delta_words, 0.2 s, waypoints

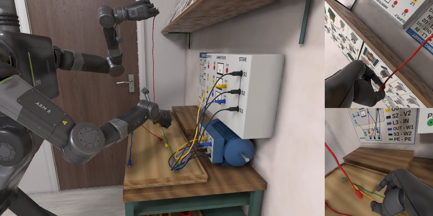R -21 343 943, -27 67 69, 93 0 36, 14, tips 15 27 124, 15 67 126, 6 43 74, -10 40 66, -21 39 59. L -31 -169 1009, 67 -21 71, -73 0 68, 1, tips 13 -34 125, 16 -57 126, 7 -44 65, -10 -42 59, -21 -40 53. Base. Camera 418, 0 28 96, 100 1 0

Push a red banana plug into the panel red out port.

R left 5 away 8 tipright 1 close 1t500500500i500499500m500500500r500500500l500500500 L right 0 close 1t501493498i501508498m500500500r500500500l500500500
